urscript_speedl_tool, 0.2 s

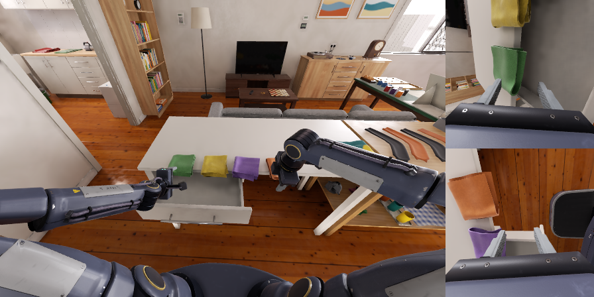R 213 473 348, 1 98 20, -5 20 -98, 56. L -220 539 414, 4 63 78, -3 78 -63, 72. Base. Camera 1427, 0 66 75, 100 0 0

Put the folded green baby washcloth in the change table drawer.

speedl(in_tool([0.000, 0.000, 0.000, 0.00, 0.00, 0.00]), a=5) # right
rq_move(126) # right
speedl(in_tool([0.027, 0.017, 0.043, 0.24, 0.02, -0.02]), a=5) # left
rq_move(89) # left
set_base([0.000, 0.000, 0.00])
